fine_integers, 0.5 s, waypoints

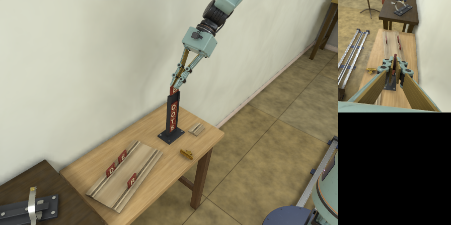R 796 239 1052, 0 69 -73, 100 0 0, 6. Base. Camera 214 974 1679, 49 -58 -65, -74 -67 4
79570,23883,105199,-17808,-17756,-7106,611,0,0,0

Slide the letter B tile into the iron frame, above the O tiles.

79596,23916,104074,-17804,-17739,-7115,0,0,0,-1
